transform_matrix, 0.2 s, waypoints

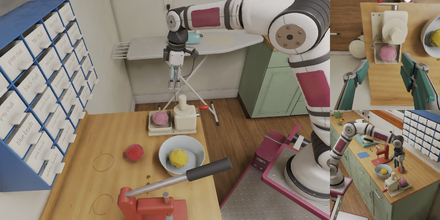R 367 -571 255, 8 -9 -99, 70 71 -1, 60. Camera 856 -100 724, -49 -54 -68, -69 72 -7
matrix: -0.705 0.705 0.082 0.367 0.699 0.709 -0.093 -0.571 -0.124 -0.008 -0.992 0.255; gripper: 0.060

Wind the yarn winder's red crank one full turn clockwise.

matrix: -0.703 0.706 0.089 0.325 0.699 0.709 -0.097 -0.542 -0.131 -0.006 -0.991 0.255
